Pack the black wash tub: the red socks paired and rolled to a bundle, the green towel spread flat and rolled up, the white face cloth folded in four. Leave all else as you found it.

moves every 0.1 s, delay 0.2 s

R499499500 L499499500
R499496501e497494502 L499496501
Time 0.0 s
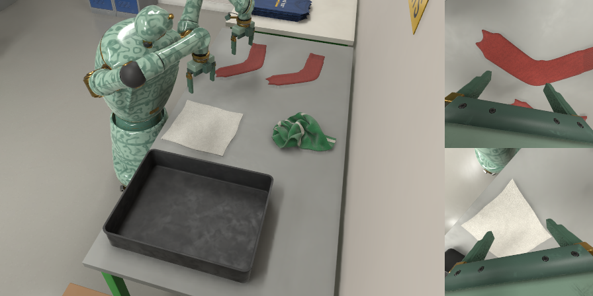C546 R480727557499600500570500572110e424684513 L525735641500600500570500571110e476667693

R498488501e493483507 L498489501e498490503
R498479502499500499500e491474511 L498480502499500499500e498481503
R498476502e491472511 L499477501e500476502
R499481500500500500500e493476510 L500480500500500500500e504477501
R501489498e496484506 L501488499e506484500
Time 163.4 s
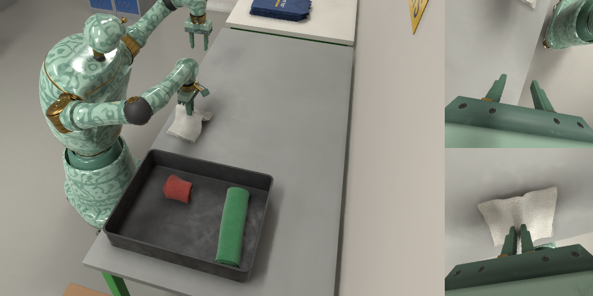C546 R468744536501600500464500407010e433689473 L475715609500600500404500527051e439687666

R502455473497488499500
R503457466496485498500
R503459463496483498500
R503460461495482498500
R504463458495482498500
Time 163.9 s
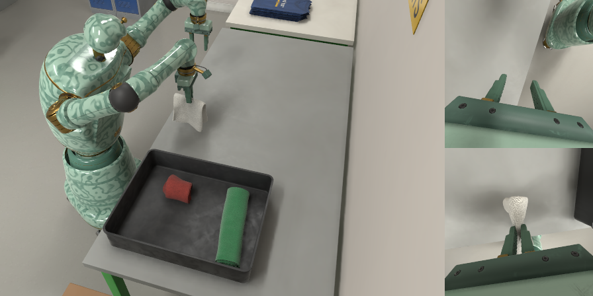C546 R470721525503600496482497402010e424674470 L475715609500600500404500527051e439687666

R504468454494481498500
R504477449494481498500
R504484445495481498500
R504492444495481499500
R505497443495482498500
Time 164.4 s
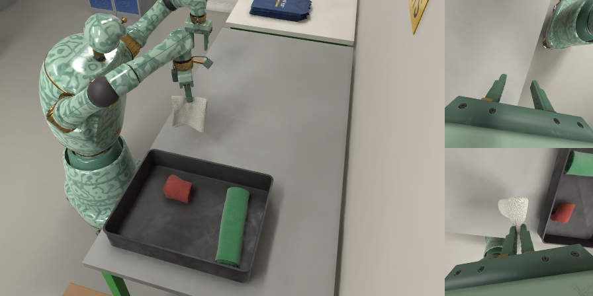C546 R472703502510599490515489402009e412664462 L475715609500600500404500527051e439687666

R505500443495482498500
R504500443495482498500
R504500443495482498500
R504500443495482498500
R504500443495483498500
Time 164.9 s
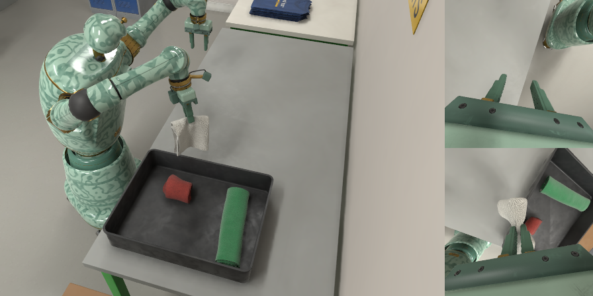C546 R475701471517598487547480414009e403666447 L475715609500600500404500527051e439687666

R504500443495483498500
R504501443495482498500
R504501443495482499500
R505500443495482498500
R505500444495483498500
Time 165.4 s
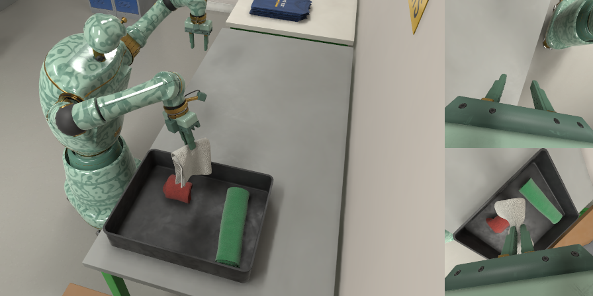C546 R478701441525596486571472435009e396671437 L475715609500600500404500527051e439687666

R504500444496482498500
R504500446496482498500
R503501454496486499500
R503500467496490499500
R502499483497494499500
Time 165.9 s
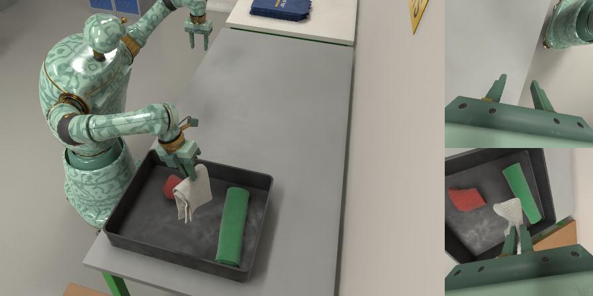C546 R481702410533594489586465464008e397676435 L475715609500600500404500527051e439687666

hold
hold
hold
hold
hold
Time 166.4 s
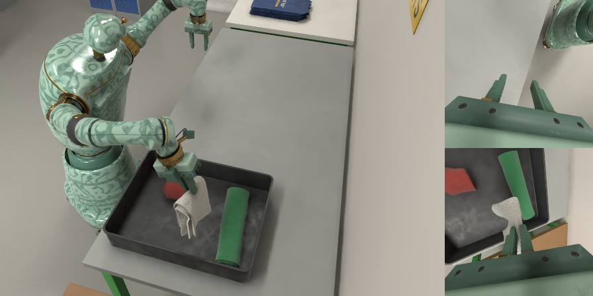C546 R481702401535593489589463473008e402678436 L475715609500600500404500527051e439687666

hold
hold
hold
R499511499499499496500
R498523500498499492500
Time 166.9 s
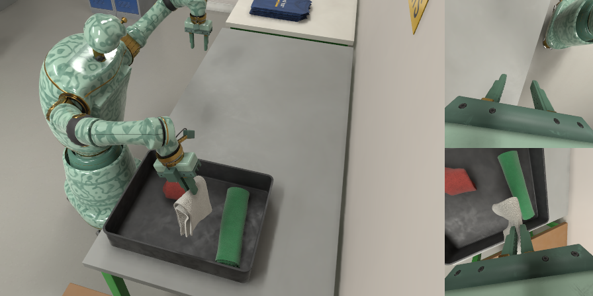C546 R482702401535593489589463473008e402678436 L475715609500600500404500527051e439687666

R495535500497500488500
R494542502496500485500
R492544504496499484500
R487541506496499486500
R477533509498499490500
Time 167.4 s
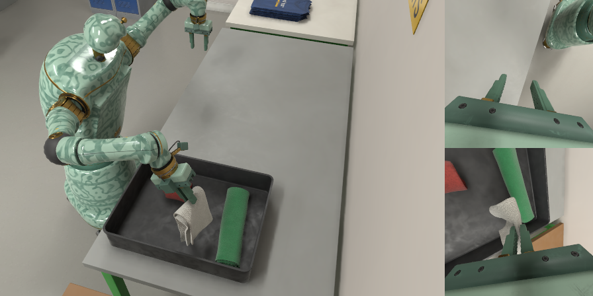C546 R480716401549586485582449475008e385688423 L475715609500600500404500527051e439687666

R469525511
R466521511501500500500
R466522510501500503500
R468525509502500506500
R472528508503500507500
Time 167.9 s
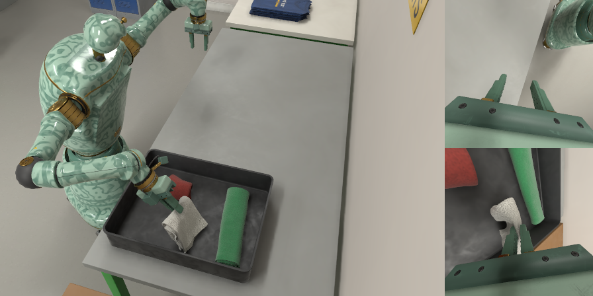C546 R468733405560578482575437478008e364702415 L475715609500600500404500527051e439687666

R478528507502500507500
R483528506502500507500
R488525504502500506500
R490524503502500506500
R492520502502500505500
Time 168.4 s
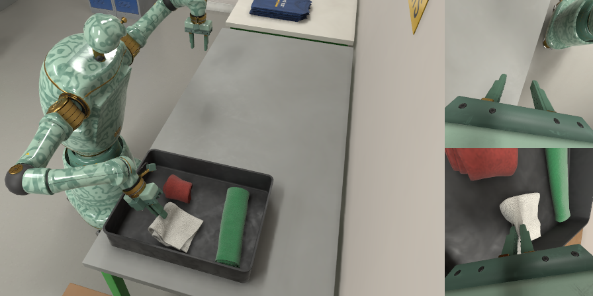C546 R455748409551584485581446476008e355709415 L475715609500600500404500527051e439687666

R494515502
R496508501501500502500
R497503501
R499501500
hold
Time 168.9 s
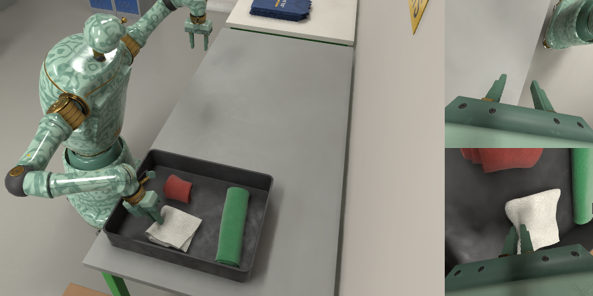C546 R452757410545588487584453475008e354711415 L475715609500600500404500527051e439687666

hold
hold
R498500501
R497499501500500500515
R497498501500500501500
R496496501500500502527
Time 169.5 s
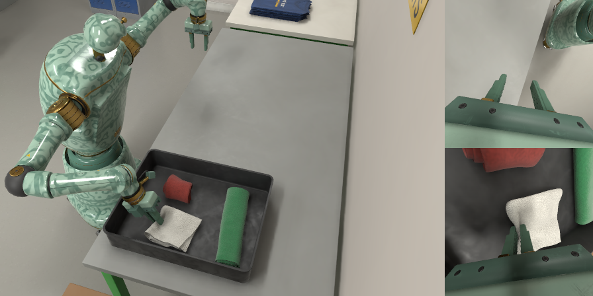C546 R451757410545588487585453475008e354711415 L475715609500600500404500527051e439687666

R494486502501500506500
R492475502503501511507
R494462502504501514500e522475501 Le500500500
R496453501505500516506e529469503
R499448500504500516500
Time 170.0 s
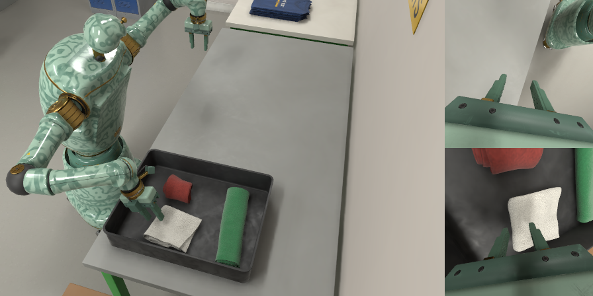C546 R448750411535593489589464473042e356709415 L475715609500600500404500527051e439687666

R502448500504500515505
R504447500504500513500
R504449500504501512503
R503456500503501510500
R503467500502500508500
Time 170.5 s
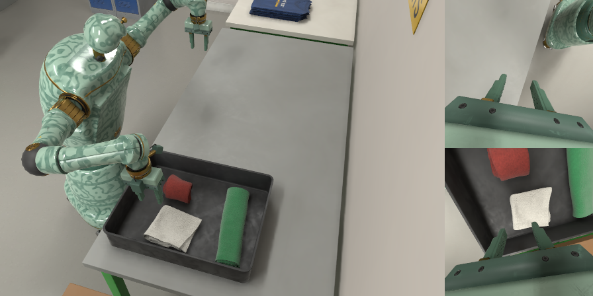C546 R448723411509600497595490472056e372691419 L475715609500600500404500527051e439687666

R501481499
hold
hold
hold
R500508500499501499500
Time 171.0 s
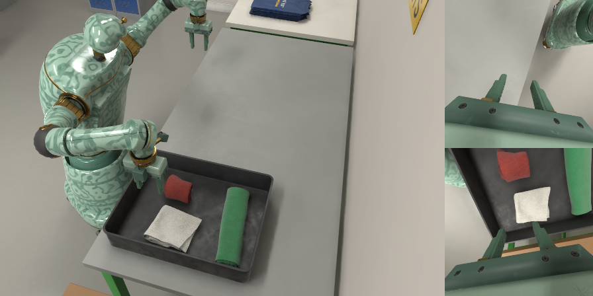C546 R449712411500600500596500471056e382679426 L475715609500600500404500527051e439687666

R499519500499502498497
R499529499499502498500
R499536498499502497500
R499539498499503496500
R498539498499503496500
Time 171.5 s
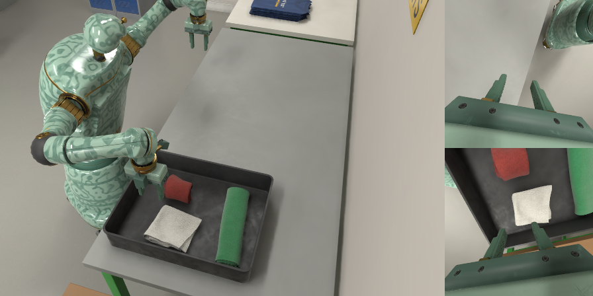C546 R450721410503600498595497469053e380684423 L475715609500600500404500527051e439687666

R498539499499503496500
R499538499499503496497
R499531499499502497500
R499523499499501497500
R499512499500501498500
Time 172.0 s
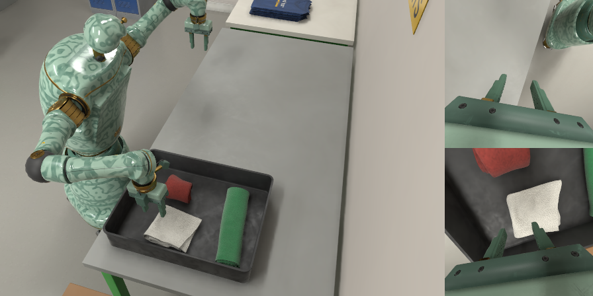C546 R449742409509600496593490464053e373697417 L475715609500600500404500527051e439687666

R499504500
hold
hold
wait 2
R499505500
R499515501
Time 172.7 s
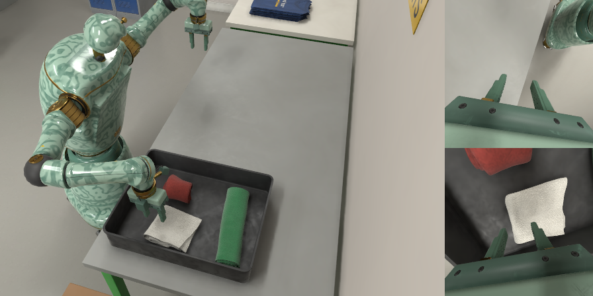C546 R449747409511599495592488463050e371700416 L475715609500600500404500527051e439687666

R499524501
R498526501
R498521501
R499511500
R500504500
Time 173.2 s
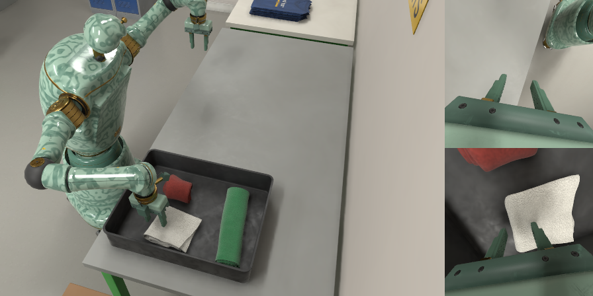C546 R449756409511599495592488463050e371703416 L475715609500600500404500527051e439687666

R500503500
R500503500500500500488
R500502501
R499501501500500501475
R498501500
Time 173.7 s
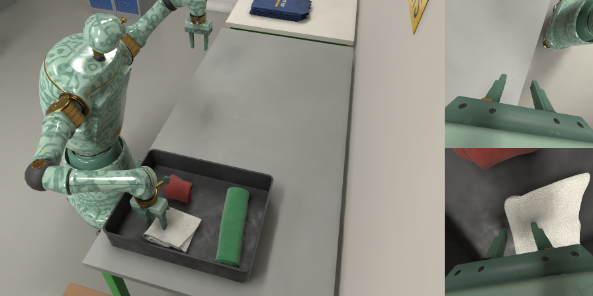C546 R449759409511599495592488463050e370705415 L475715609500600500404500527051e439687666

R498502499500500501490
R498502499500500500490
R498503499500500500491
R499503500501500501491
R500503500501500501494
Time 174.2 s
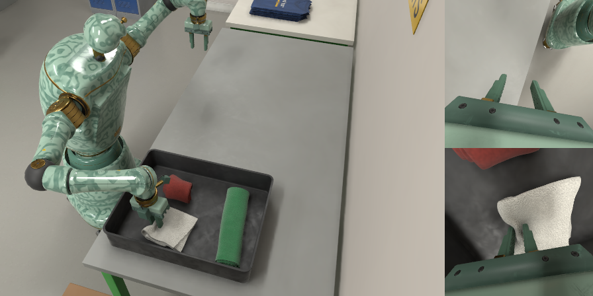C546 R449759409511599495592488463017e370704415 L475715609500600500404500527051e439687666

R499503500500500501494
R499503500500500501495
R499504500500500501495
R499504500500500501495
hold
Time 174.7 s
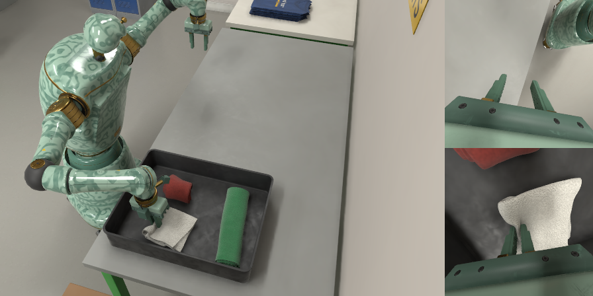C546 R449759409511599495592488463010e370704415 L475715609500600500404500527051e439687666

hold
R500494500501498501500
R500487500501497501500
R501478501501496500500
R503468501500495499500
R506461499499496496500
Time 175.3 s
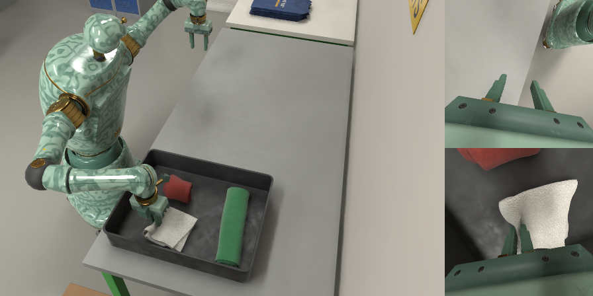C546 R449756409510599496593489465009e371703416 L475715609500600500404500527051e439687666

R510458497497498493500
R516458495496499489500
R523460493495500486500
R532467490495500484500
R538475488494500483500
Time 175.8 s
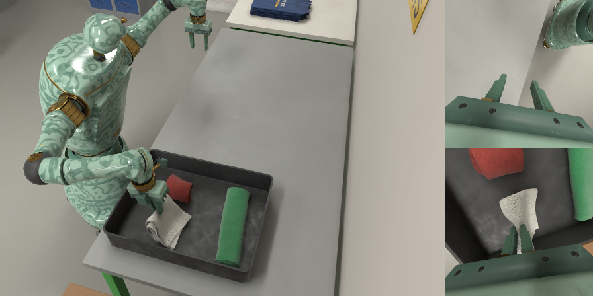C546 R454737408520598494593479470009e372698417 L475715609500600500404500527051e439687666

R541487487494500484500
R540496488495500485500
R534502490496500488500
R524503492497500491500
R513502496
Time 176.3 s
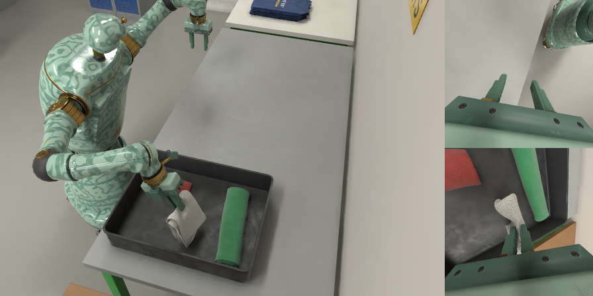C546 R473726402546588485583452473008e379697418 L475715609500600500404500527051e439687666

hold
R500500500
R499500500500500499500
hold
hold
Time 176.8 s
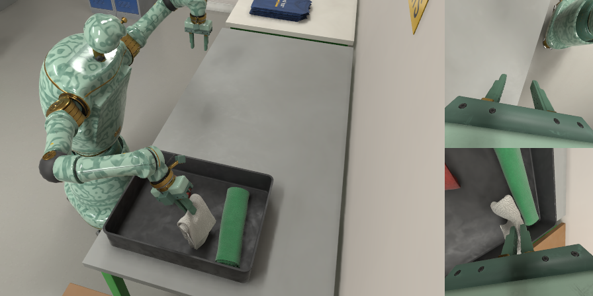C546 R480727400552584483579445474008e382698419 L475715609500600500404500527051e439687666

hold
hold
hold
hold
hold
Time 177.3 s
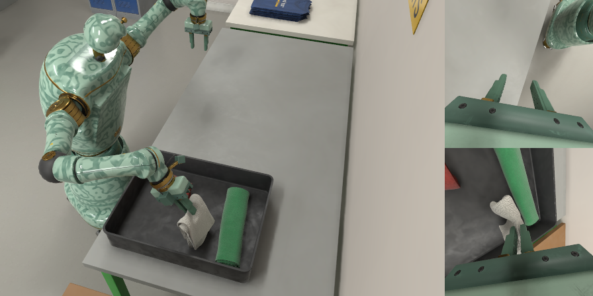C546 R480727400553583483579445474008e381699419 L475715609500600500404500527051e439687666

hold
hold
hold
hold
hold
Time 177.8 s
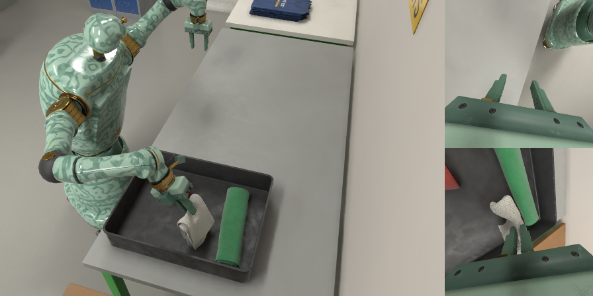C546 R480727400553583483579445474008e381699419 L475715609500600500404500527051e439687666

hold
hold
hold
hold
hold
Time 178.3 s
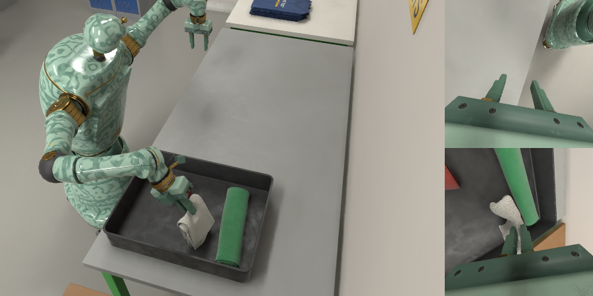C546 R480727400553583483579445474008e381699419 L475715609500600500404500527051e439687666

R497505500499500498500
R494513501498500496500
R487517504
R480518507500500500500e477507494
R473514508501500502500
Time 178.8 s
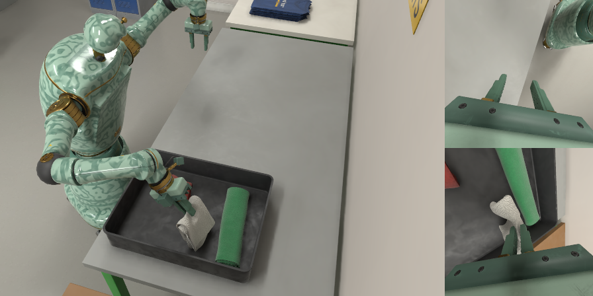C546 R479730400555582482578443475008e379701417 L475715609500600500404500527051e439687666

R469510509502500504500
R467510510502499506500
R467512511502499507500
R468515510503500508500
R469518510504501510500
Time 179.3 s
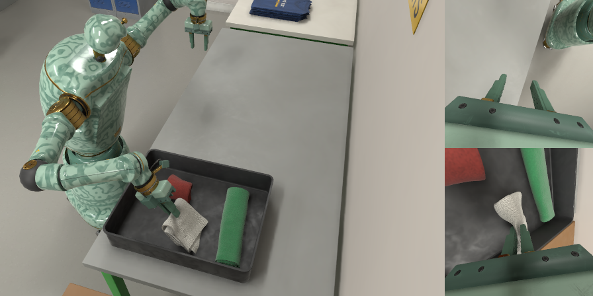C546 R465737405551584483580446474008e366705415 L475715609500600500404500527051e439687666

R471522509504500512500
R475525508504500513500
R479526506505500513500
R484524505504500512500
R488519503503500510500
